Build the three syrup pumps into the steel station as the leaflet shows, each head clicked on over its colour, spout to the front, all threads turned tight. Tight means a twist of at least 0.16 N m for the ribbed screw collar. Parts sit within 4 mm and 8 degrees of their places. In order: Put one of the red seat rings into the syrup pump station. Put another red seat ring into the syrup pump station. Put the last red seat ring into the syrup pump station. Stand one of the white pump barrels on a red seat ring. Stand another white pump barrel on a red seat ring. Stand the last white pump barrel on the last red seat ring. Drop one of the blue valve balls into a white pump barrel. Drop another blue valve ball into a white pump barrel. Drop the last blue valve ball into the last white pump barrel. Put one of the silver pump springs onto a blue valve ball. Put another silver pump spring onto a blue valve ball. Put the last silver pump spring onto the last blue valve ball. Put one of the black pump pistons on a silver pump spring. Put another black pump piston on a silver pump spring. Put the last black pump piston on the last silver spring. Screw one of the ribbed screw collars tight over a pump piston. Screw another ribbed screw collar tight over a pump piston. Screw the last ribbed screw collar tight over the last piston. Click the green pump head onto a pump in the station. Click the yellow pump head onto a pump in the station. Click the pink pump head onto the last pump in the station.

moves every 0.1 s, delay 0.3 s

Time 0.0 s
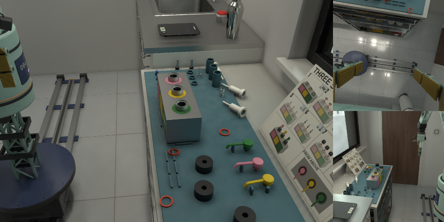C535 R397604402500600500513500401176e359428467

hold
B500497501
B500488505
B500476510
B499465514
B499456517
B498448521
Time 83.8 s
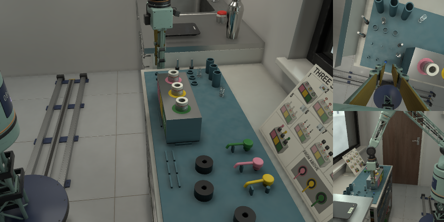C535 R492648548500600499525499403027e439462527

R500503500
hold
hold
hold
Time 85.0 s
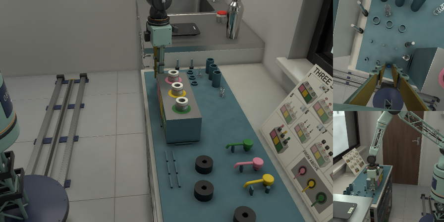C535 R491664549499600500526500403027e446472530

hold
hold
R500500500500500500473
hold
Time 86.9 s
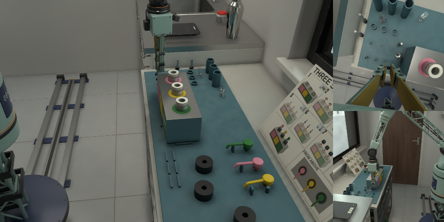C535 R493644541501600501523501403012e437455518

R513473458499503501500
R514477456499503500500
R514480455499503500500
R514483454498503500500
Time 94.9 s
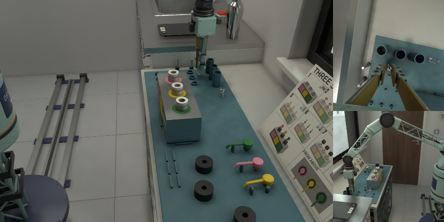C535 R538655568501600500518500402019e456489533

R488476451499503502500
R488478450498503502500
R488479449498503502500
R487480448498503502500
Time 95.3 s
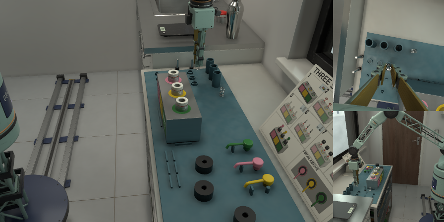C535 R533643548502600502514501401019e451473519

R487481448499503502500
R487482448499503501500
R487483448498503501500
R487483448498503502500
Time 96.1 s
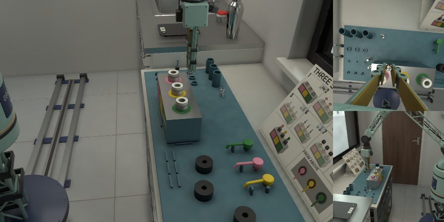C535 R522626504501600501505501400019e441454491

R487491446498503501500
R487494448
R490503457498502501500
R493509469
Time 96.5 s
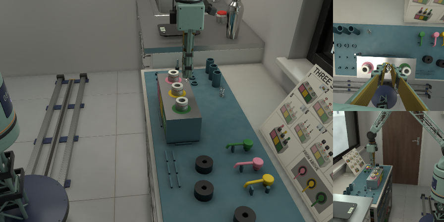C535 R516621480501600502501502400019e436447477

R497511484
R499508495
R500505500
hold
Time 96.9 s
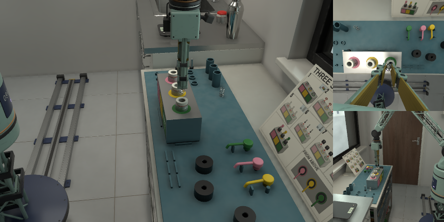C535 R512622464501600501498501400019e436448469

hold
hold
hold
R501508500
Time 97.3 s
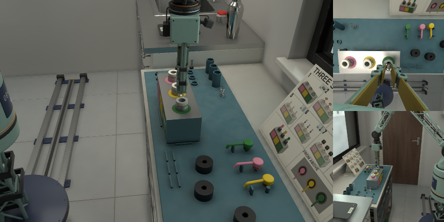C535 R512624464500600500498500400019e436448470

R503516499501500501500
R503520499
R501516500
R499512501
R499508500
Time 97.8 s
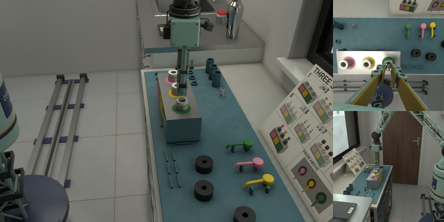C535 R513629463499600500499500400019e440452469

R500504500
R500501500
hold
hold
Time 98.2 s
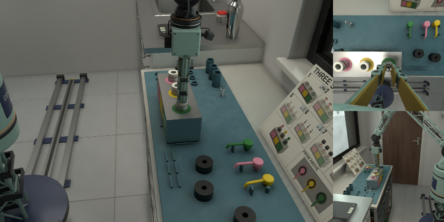C535 R513633463499600500498500400019e442454469

hold
R500500500500500500511
hold
R500499500
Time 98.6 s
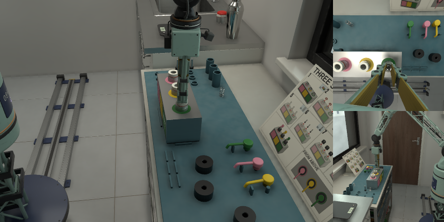C535 R513633463499600500498500400019e442454469

hold
hold
hold
hold
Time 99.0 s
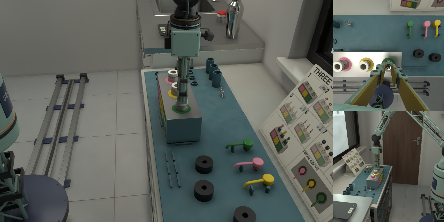C535 R513633464500600500498500400030e442454469

hold
R507492508
R514486519500499500503
R523490531499498500500
R530499540499498500500
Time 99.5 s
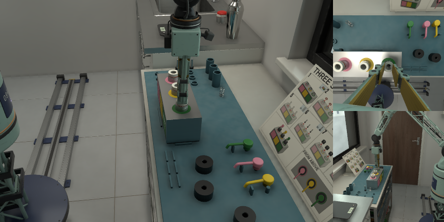C535 R514632465500600501498501400030e442454469

R533506544500498500500
R533508544501497499500
R533510543501496499500
R533512544501497499500
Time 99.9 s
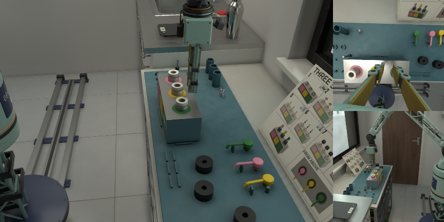C535 R525630480499600499501499400033e446459480

R533513544501497498500
R532514543501497498500
R532516542501497498500
R532518542501497498500
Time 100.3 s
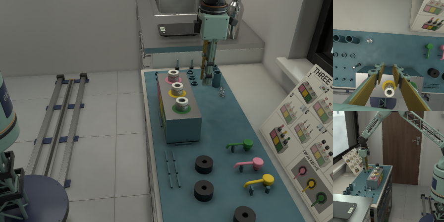C535 R540635499498600499506499400033e455470491

R531520542501497498500
R529523538501497498500
R522525529
R515525519502499497500
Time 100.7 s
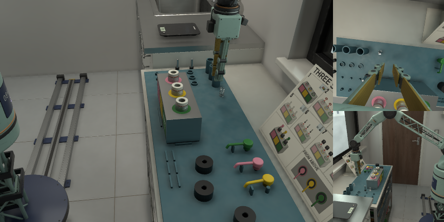C535 R553642517498600499510499401033e463485502

R507518509502499497500
R502510502
R500503499
hold
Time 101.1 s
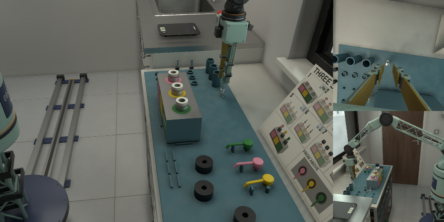C535 R560652527498600499513500401033e468497508

hold
R500500500
hold
hold
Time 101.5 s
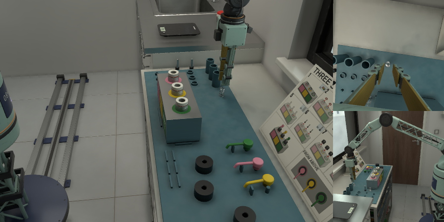C535 R560652526500600500513500401033e468497507

R500510502
R499521503
R499525502
R499520500
R500513500
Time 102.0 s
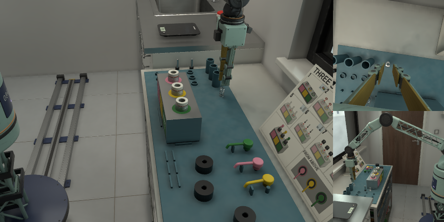C535 R560655527500600500513500401033e469499508

R500510500
hold
hold
R500500500
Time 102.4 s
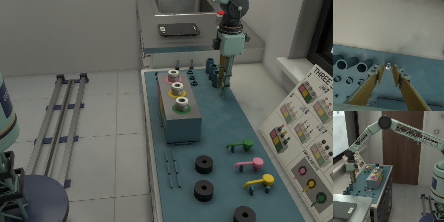C535 R560663527499600500513500401033e471504508

R500500500500500500467
hold
R500500500
hold
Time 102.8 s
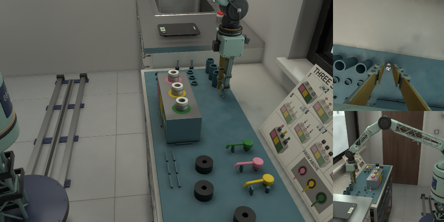C535 R560664527500600500513500401033e471504508

hold
hold
hold
hold
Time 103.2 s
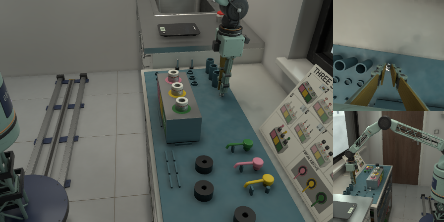C535 R560664527500600500513500401019e471504509

R498486499
R495472496
R485461488
R477463482
R470465477
R467467475
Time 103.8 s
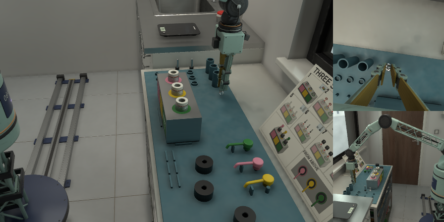C535 R558656526501600500513500401019e466494507

R466471474
R465473473499501503500
R464474473
R463476472
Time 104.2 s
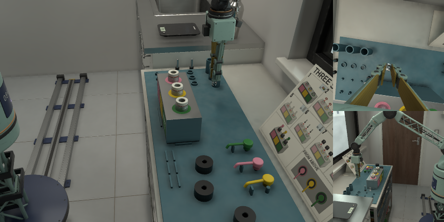C535 R545641516502600501513501401019e456474500

R463477471
R462479471
R462480471
R463484471
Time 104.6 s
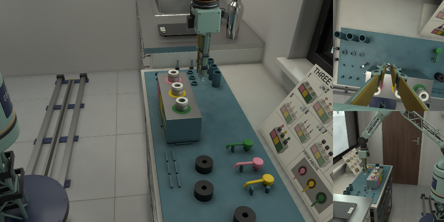C535 R529630504502600501512501401019e445458492

R470492477
R480500484
R491505492
R497506497
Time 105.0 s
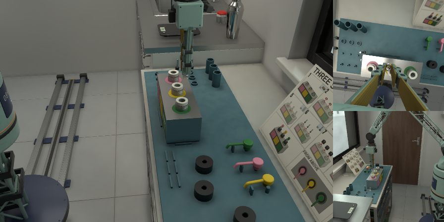C535 R513622492502600501512501401019e435447485

hold
hold
hold
hold
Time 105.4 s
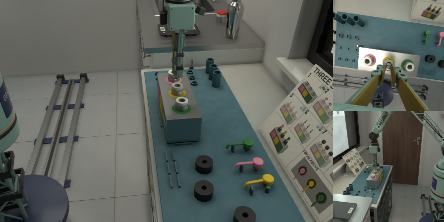C535 R509624489500600500512500401019e435447484

hold
R500508500
R501516499
R501520499
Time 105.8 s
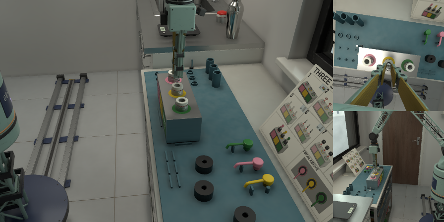C535 R509624489500600500512500401019e435447484

R500517500
R500512500
R500509500
hold
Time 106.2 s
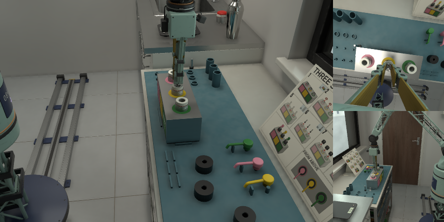C535 R509631488499600500512500401019e440452484

hold
R500500500
hold
R500500500500500500511
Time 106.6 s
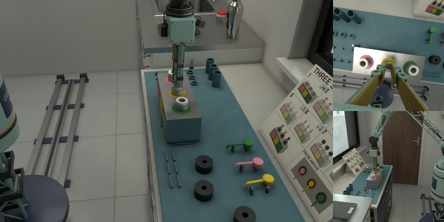C535 R509633488500600500512500401019e441453484

hold
hold
hold
R500500500
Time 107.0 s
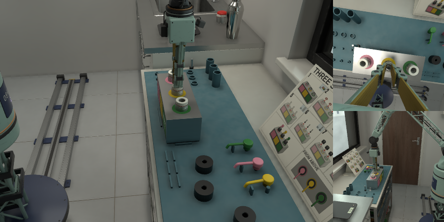C535 R509633488500600500512500401023e441453485

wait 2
R500486506500494500500
R499472514500486500503
R498467530500478500500
R498476544500471500500
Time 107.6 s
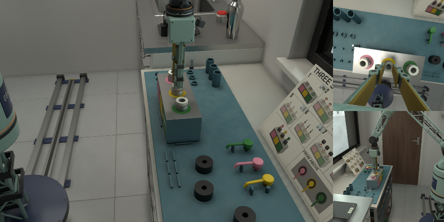C535 R510632489500600500515500401030e440451485

R498487552500466501500
R497495554500464501500
R498506553500463500500
R498515551501464500500
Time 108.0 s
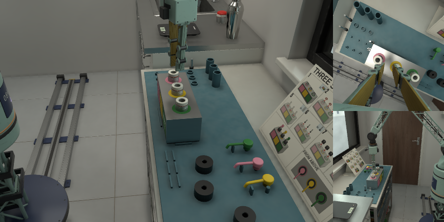C535 R508620506500600500553500415033e433446495

R498526545501464500500
R498536539502464500500
R498545530502466500500
R499549520502468500500
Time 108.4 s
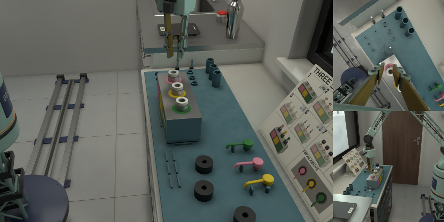C535 R507626527500600498590499457033e435451509

R500545511502474500500
R500537505502482499500
R499523501502491498500
R500513500
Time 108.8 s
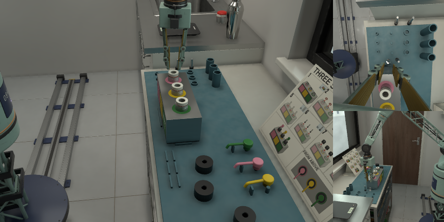C535 R507646537499600499600501503033e444464518

hold
R500501500500500500500
hold
hold
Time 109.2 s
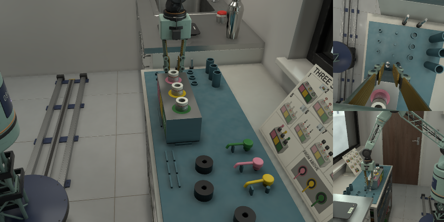C535 R507652538500600500599500511033e447468518

hold
R498511499
R497521498
R499524498
R500518499
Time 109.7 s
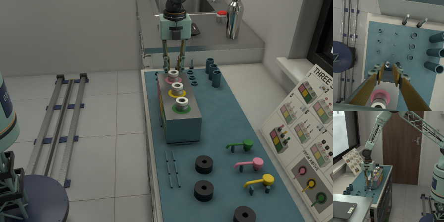C535 R507653538500600500599500511033e448469519

R500513500
R500510500
hold
R500501500
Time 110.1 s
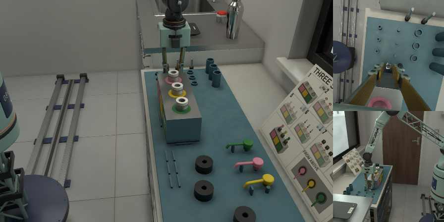C535 R506662537499600500599501511033e452475520

hold
R500500500500500500467
hold
hold
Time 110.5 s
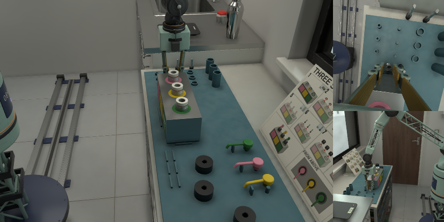C535 R506664537500600500599500511033e452475520

hold
hold
hold
hold
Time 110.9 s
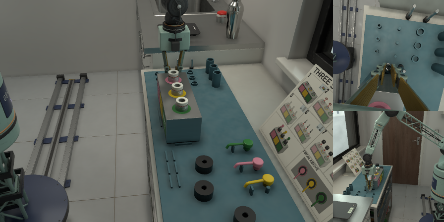C535 R506664537500600500599500511019e452475520

hold
R500488500
R500474500500501500500
R500461500500506500500
R502456500500513500500
R505453499500521501500
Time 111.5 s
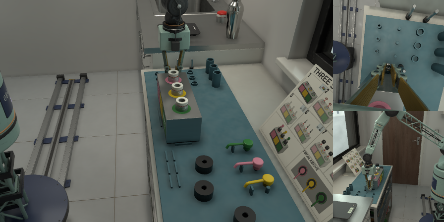C535 R506660537500600500599500511019e450471519

R510451497500528501500
R516452495500532502500
R519454493500533502500
R520458488500534501500
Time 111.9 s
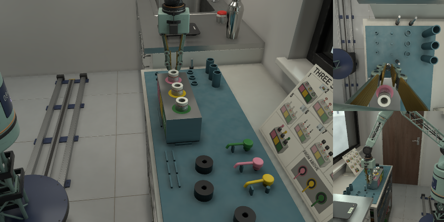C535 R508641537502600500599498486019e440458515

R518461482500534500500
R508469472500533500500
R496481463500534501500
R482498461500533500500
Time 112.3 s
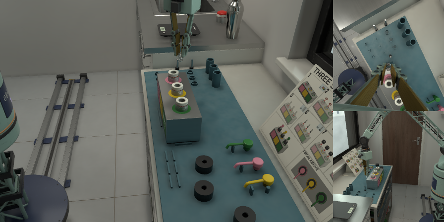C535 R516621533500600500580500440019e435451509

R473512466499529500500
R477521478498522501500
R486521489498515501500
R494517496
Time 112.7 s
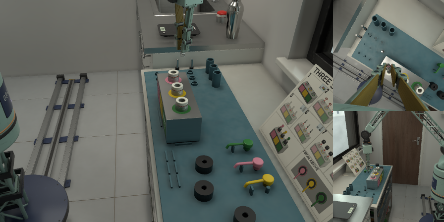C535 R512616518501600502542501409019e431445499

R498509500499502501500
R500503501
hold
hold
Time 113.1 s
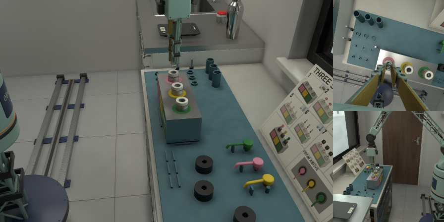C535 R506624513500600500524500403019e433447499

hold
hold
R500508500
R499516501
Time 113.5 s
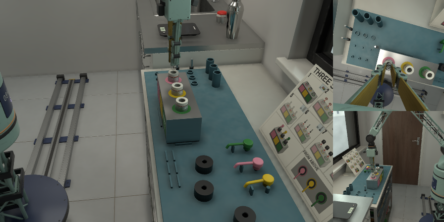C535 R506624513500600500524500403019e434447500

R499519501501500500500
R499516500
R500512500
R499511500
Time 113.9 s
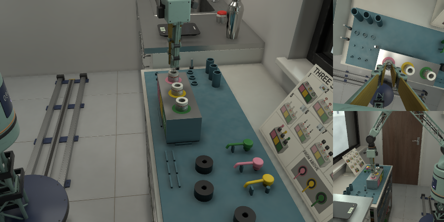C535 R506629514500600500524500403019e437450500

hold
hold
R497507500
hold
